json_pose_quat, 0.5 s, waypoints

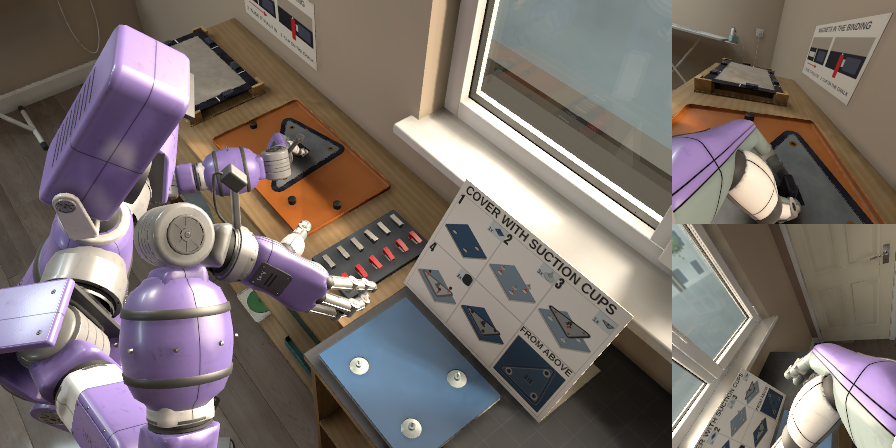R 438 -141 568, 45 67 -59, 68 -68 -25, 96, tips 15 -12 123, 21 106 124, 4 106 125, -13 107 122. L 329 641 28, 55 50 -67, 67 -74 -1, 12, tips 15 -28 125, 15 -65 126, 6 -43 74, -10 -40 66. Base. Camera 448 -602 1195, -1 64 -77, 100 0 -1
{"right": {"position": [0.438, -0.141, 0.568], "rotation": [0.274, -0.843, -0.288, -0.363], "gripper": 0.096, "thumb": [0.015, -0.012, 0.123], "index": [0.021, 0.106, 0.124], "middle": [0.004, 0.106, 0.125], "ring": [-0.013, 0.107, 0.122]}, "left": {"position": [0.329, 0.641, 0.028], "rotation": [0.150, -0.853, -0.328, -0.377], "gripper": 0.012, "thumb": [0.015, -0.028, 0.125], "index": [0.015, -0.065, 0.126], "middle": [0.006, -0.043, 0.074], "ring": [-0.010, -0.040, 0.066]}, "base": [0.000, 0.000, 0.000]}

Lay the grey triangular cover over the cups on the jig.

{"left": {"position": [0.330, 0.638, 0.048], "rotation": [0.148, -0.855, -0.324, -0.378], "gripper": 0.000, "thumb": [0.015, -0.031, 0.124], "index": [0.015, -0.063, 0.125], "middle": [0.006, -0.043, 0.071], "ring": [-0.010, -0.040, 0.064]}}
